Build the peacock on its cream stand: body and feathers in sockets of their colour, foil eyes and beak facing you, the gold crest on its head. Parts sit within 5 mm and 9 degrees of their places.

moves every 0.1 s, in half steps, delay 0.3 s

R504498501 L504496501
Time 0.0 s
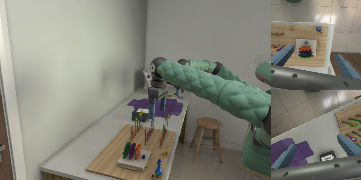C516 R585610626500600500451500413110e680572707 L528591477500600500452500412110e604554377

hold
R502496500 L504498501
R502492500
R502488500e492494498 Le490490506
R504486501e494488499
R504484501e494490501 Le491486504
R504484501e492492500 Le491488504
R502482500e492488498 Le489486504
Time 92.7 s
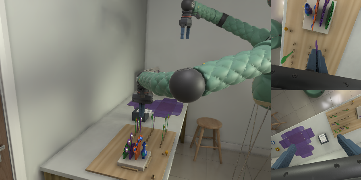C516 R585510626500600500451500413110e680471707 L510618532497599488405500531002e547541420

L482510444
L489514469
L495512486e493500511
L500508498e490502516
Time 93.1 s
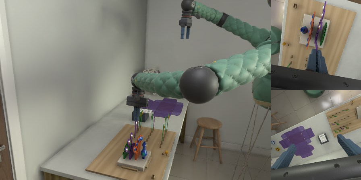C516 R585510625500600500451500413110e680471707 L504618515496599485405500530002e553537409

hold
hold
hold
hold
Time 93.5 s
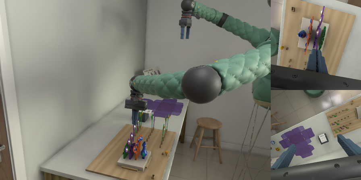C516 R585510626500600500451500413110e680471707 L502620512496599485405500530002e554537406

hold
hold
hold
L504496501
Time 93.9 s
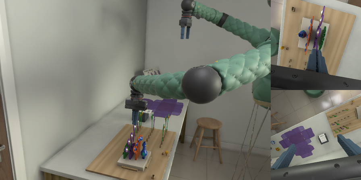C516 R585510626500600500451500413110e680471707 L502620512496599485405500530002e554537406

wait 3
L502502499
L502508499
L502512499
L502514499
L502518499
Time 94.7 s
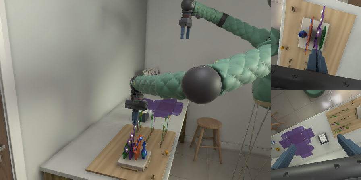C516 R585510626500600500451500413110e680471707 L503621511495599485405500530002e554537406

L502520499
L503518497
L502512499
L502506499
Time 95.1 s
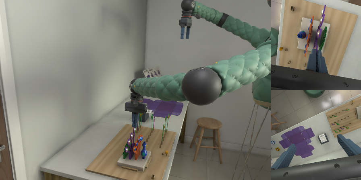C516 R585510626500600500451500413110e680471707 L502624511496599485405500530002e554538406

L502500500
hold
hold
L502496500500500500517
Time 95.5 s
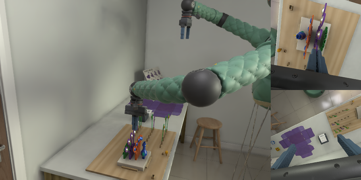C516 R585510626500600500451500413110e680471707 L502628510495599485405500530002e554539407

hold
hold
hold
L503488503
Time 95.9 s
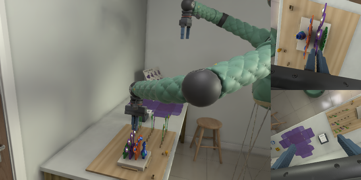C516 R585510626500600500451500413110e680471707 L502628510496599485405500530017e554539407

L505472505
L506456520
L505450538498500500503
L506460567
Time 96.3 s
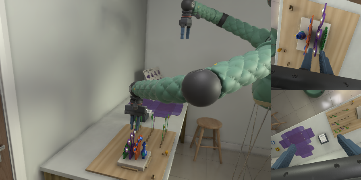C516 R585510626500600500451500413110e680471707 L502627511496599485405500530019e554539407

L506472594e454510581
L508490611
L510506613502500500500
L512520614506500499500
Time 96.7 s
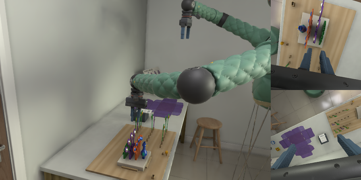C516 R585510626500600500451500413110e680471707 L503619521496599485405501530022e551538411

L511524608510500500500
L514528612515500499500e474536592
L514530612517500498500e478536591
L512530612515500497500e482538592
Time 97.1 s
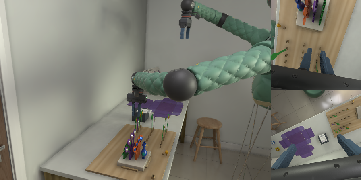C516 R584510626500600500451500413110e680471707 L504621544497599487405501530022e543543429

L512532612513500499500e485540595
L510536603510500500500
L510548589
L508556562
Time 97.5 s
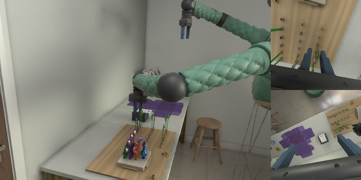C516 R585510626500600500451500413110e680471707 L507628567498600497405499530022e539550446

L504554534
L503546513
L502532500
L500514498
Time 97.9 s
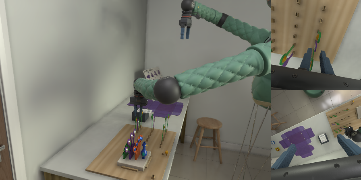C516 R585510626500600500451500413110e680471707 L508639584498600500405498530022e538557461

L502504499
hold
L502498500
hold
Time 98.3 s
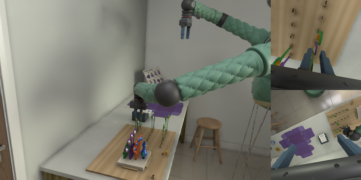C516 R585510626500600500451500413110e680471707 L508645585498600500405498530022e539561464

L502496500500500500478
L502496499
hold
hold
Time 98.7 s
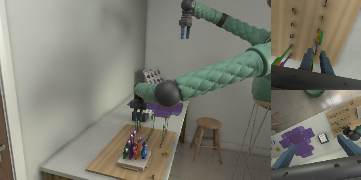C516 R585510626500600500451500413110e680471707 L508645585498600500405498530022e539561464

L502488499
L502472499
L502452499e491480510
L505434497
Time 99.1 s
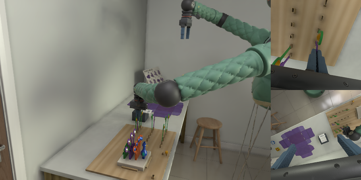C516 R585510626500600500451500413110e680471707 L508645585498600501405498530002e539561464

L516424492496500501500
L531424481489500504500
L539430464483500504500
L538446443481500504500
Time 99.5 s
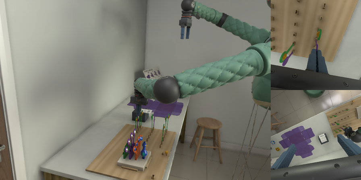C516 R585510626500600500451500413110e680471707 L509635585498600500405498530002e538557463

L527460422478500505500e497472477
L511468402474500506500e498466467
L497476390472498506500
L486484386470498505500
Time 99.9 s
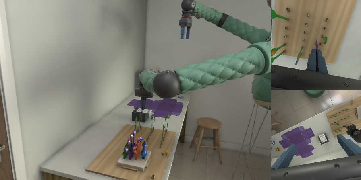C516 R585510626500600500451500413110e680471707 L516622576494599489405498531002e536550459

L480490384470500507500
L475498389471500508500
L476506394478500507500e509486461
L478510404485500503500e512490460
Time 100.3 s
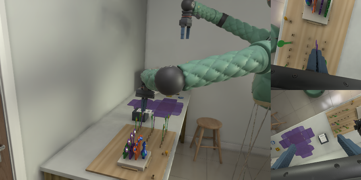C516 R585510626500600500451500413110e680471707 L514618554490595470405500530002e537543448

L482514420e514496460
L486520437498500501500e511500470
L492520457e508506483
L495514478
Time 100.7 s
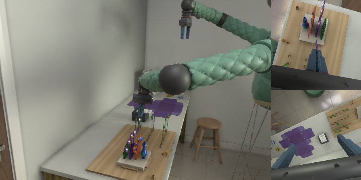C516 R585510626500600500451500413110e680471707 L509620533487589457405501530002e539540437

L498508491
L500502498
hold
hold
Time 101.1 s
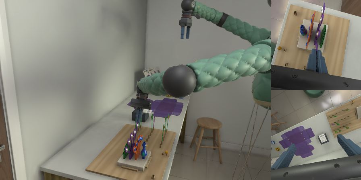C516 R585510626500600500451500413110e680471707 L507624524486589457405500530002e542540430

hold
L504502499
L503508497
L501512494
L501512494
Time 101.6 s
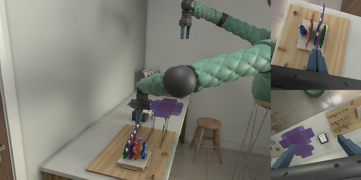C516 R585510626500600500451500413110e680471707 L507625524486589457405500530002e542540429

L502514492
L500518490
L500518490
L500512492
